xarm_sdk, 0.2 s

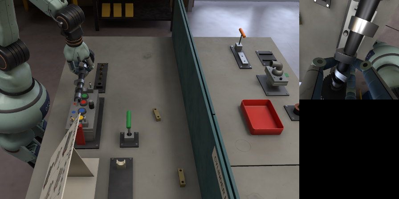R 295 -144 259, 0 10 -100, -98 20 2, 5, tips 0 -19 145, 0 -5 143, 1 8 144. Base. Camera 499 -1082 977, 6 73 -68, 100 -6 3
arm.set_servo_cartesian([295.5, -143.6, 258.6, 178.7, 5.4, -101.5])
arm.set_gripper_position(30)
arm.move_thumb(0.0, -18.9, 145.1)
arm.move_index(0.1, -5.0, 143.0)
arm.move_middle(1.1, 7.5, 144.0)
base.move(0.0, 0.0, 0.0)

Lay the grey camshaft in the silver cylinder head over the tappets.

arm.set_servo_cartesian([278.4, -121.3, 233.6, 178.7, 6.1, -102.0])
arm.set_gripper_position(78)
arm.move_thumb(0.0, -3.0, 136.9)
arm.move_index(-19.9, -11.0, 128.1)
arm.move_middle(16.0, -9.8, 129.3)
